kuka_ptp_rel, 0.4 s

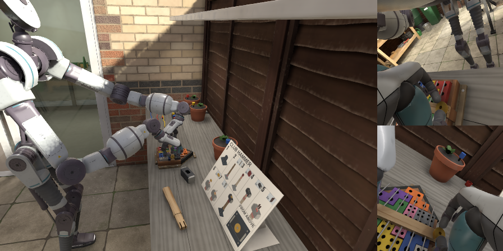R joints 32 15 -31 95 1 -77 40, 713 -91 828, 1 0 -100, 99 -14 0, 7, tips 23 38 134, 28 76 135, 9 56 79. L joints 64 12 -52 46 79 -102 -117, 717 83 828, 0 1 -100, 80 60 1, 7, tips 24 -38 134, 27 -76 136, 9 -55 79. Torso joints 561. Base. Camera 570 -1225 1571, 19 89 -42, 98 -20 2

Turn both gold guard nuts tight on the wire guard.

R: PTP_REL {A1 -0.22, A2 -1.00, A3 0.22, A4 -0.25, A5 -2.30, A6 -1.18, A7 2.32}
R: GRIP(0.0)
L: PTP_REL {A1 -0.07, A2 0.00, A3 0.12, A4 0.03, A5 0.05, A6 0.03, A7 0.21}
L: GRIP(0.0)
L: SET_thumb({thumb_x -0.3, thumb_y 10.5, thumb_z 5.5})
L: SET_index({index_x -2.5, index_y -11.3, index_z 6.4})
